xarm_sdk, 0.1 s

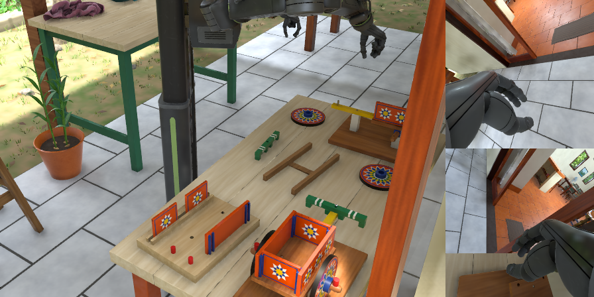R 542 -99 251, 0 0 -100, 91 42 0, 19, tips 13 23 105, 20 55 106, 6 55 106, -8 34 55, -18 33 50. L 311 472 104, 0 0 -100, -95 -32 0, 25, tips 12 -21 105, 20 -58 105, 5 -58 105, -8 -34 56, -18 -33 50. Base. Camera 223 -1670 872, -8 84 -54, 100 10 0
right.set_servo_cartesian([542.2, -98.9, 250.7, -179.9, 0.1, 114.9])
right.set_gripper_position(204)
right.move_thumb(12.6, 23.1, 105.0)
right.move_index(20.1, 55.2, 105.7)
right.move_middle(5.8, 54.9, 105.6)
right.move_ring(-7.9, 34.1, 55.2)
right.move_little(-18.3, 32.7, 49.7)
left.set_servo_cartesian([311.2, 471.9, 103.9, 180.0, -0.1, -71.1])
left.set_gripper_position(261)
left.move_thumb(12.5, -20.6, 104.7)
left.move_index(19.9, -57.8, 105.5)
left.move_middle(5.4, -58.1, 105.3)
left.move_ring(-8.0, -34.3, 55.9)
left.move_little(-17.7, -32.9, 50.4)
base.move(0.0, 0.0, 0.0)

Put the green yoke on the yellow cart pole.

right.set_servo_cartesian([542.2, -99.7, 250.7, -180.0, 0.0, 114.9])
right.set_gripper_position(203)
right.move_thumb(12.7, 22.6, 105.0)
right.move_index(20.1, 55.3, 105.7)
right.move_middle(5.8, 55.0, 105.6)
right.move_ring(-7.9, 34.2, 54.5)
right.move_little(-18.1, 32.5, 49.3)
left.set_servo_cartesian([311.2, 471.2, 104.4, 180.0, 0.0, -71.1])
left.set_gripper_position(259)
left.move_thumb(12.5, -20.5, 104.7)
left.move_index(19.8, -57.5, 105.6)
left.move_middle(5.3, -58.0, 104.6)
left.move_ring(-8.0, -34.3, 56.0)
left.move_little(-17.3, -33.0, 49.9)
base.move(-10.1, -33.1, -2.8)
